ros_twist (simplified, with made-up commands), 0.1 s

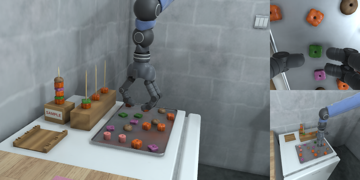R 691 -242 46, 0 -1 -100, -93 38 0, 33, tips 0 -29 159, 15 27 161, -15 27 161. Base. Camera 625 708 419, 8 -95 -31, -99 -11 6

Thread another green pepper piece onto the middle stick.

twist: {linear: {x: -0.001, y: -0.001, z: -0.008}, angular: {x: 0.00, y: 0.00, z: 0.00}}
gripper: {position: 0.033}
thumb: {thumb_x: 0.000, thumb_y: 0.000, thumb_z: 0.000}
index: {index_x: 0.000, index_y: 0.000, index_z: 0.000}
middle: {middle_x: 0.000, middle_y: 0.000, middle_z: 0.000}
cmd_vel: {linear: {x: 0.000, y: 0.000}, angular: {z: 0.00}}
